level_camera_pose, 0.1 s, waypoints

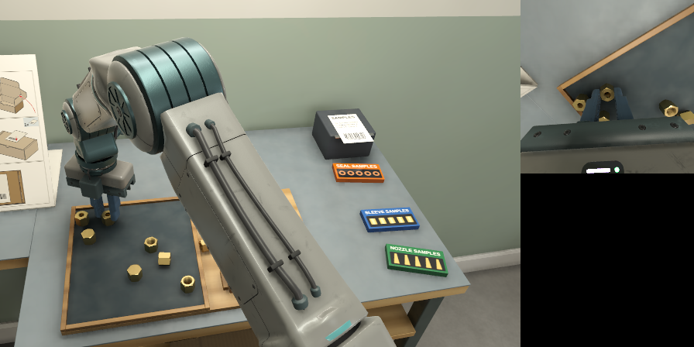R -240 670 642, 0 100 1, 98 0 -21, 21. Base. Camera 1509, 6 65 76, 100 -9 0
R440667410500600501598500479021 B500500500

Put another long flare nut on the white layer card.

R445664409500600500598500479013
